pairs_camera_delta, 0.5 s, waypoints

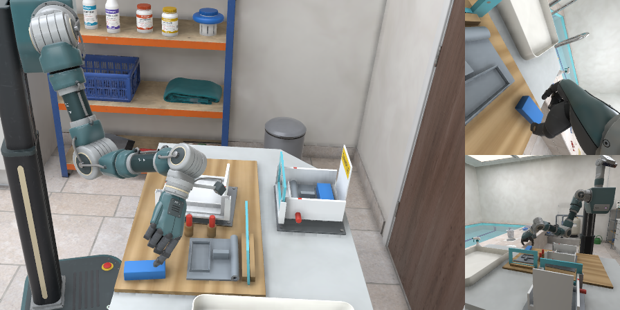R -176 224 1174, -51 77 38, 15 52 -84, 38, tips 15 11 125, 15 83 126, 7 43 74, -10 40 66, -21 39 59. Base. Camera 874, 5 -86 -51

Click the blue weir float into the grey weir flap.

position x=-4 y=+15 z=+1 rotation rx=-0.4 ry=+0.4 rz=+0.2 grip=+1 thumb thumb_x=+0 thumb_y=+0 thumb_z=+0 index index_x=+0 index_y=+0 index_z=+0 middle middle_x=+0 middle_y=+0 middle_z=+0 ring ring_x=+0 ring_y=+0 ring_z=+0 little little_x=+0 little_y=+1 little_z=-1 | base forward=+0 left=+0 turn_left=+0.0
